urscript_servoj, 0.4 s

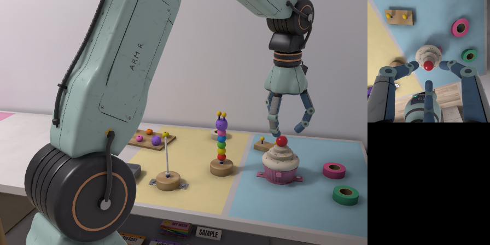R joints 17 15 94 4 59 109, 460 -142 136, 1 0 -100, -62 -78 -1, 50, tips 0 -32 147, 29 17 146, -28 17 146. Torso joints 161. Base. Camera -338 -360 475, 79 49 -37, 51 -86 -4
servoj([0.3051, 0.2635, 1.6452, 0.0709, 1.0381, 1.9039])
rq_move(166)
set_thumb([0.000, -0.032, 0.147])
set_index([0.029, 0.017, 0.146])
set_middle([-0.028, 0.017, 0.146])
set_torso([0.161])
set_base([0.000, 0.000, 0.0000])

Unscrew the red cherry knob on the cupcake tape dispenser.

servoj([0.3009, 0.2963, 1.6967, 0.0737, 0.9533, 1.9010])
rq_move(191)
set_thumb([0.000, -0.024, 0.147])
set_index([0.022, 0.014, 0.146])
set_middle([-0.022, 0.013, 0.146])
